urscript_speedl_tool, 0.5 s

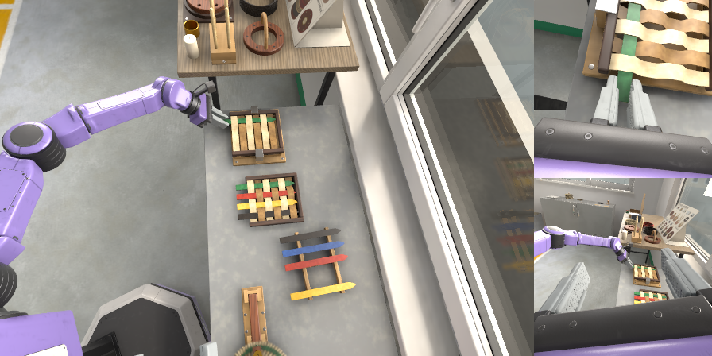R -93 414 -85, -16 7 98, 94 -30 18, 94. L -93 812 523, 66 74 6, 10 -1 -99, 17. Camera 851, 6 93 37, 100 -7 0

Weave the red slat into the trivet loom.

speedl(in_tool([0.000, 0.001, -0.001, 0.00, 0.00, 0.00]), a=5) # right
rq_move(0) # right
speedl(in_tool([0.011, 0.002, -0.007, 0.00, -0.01, 0.00]), a=5) # left
rq_move(169) # left
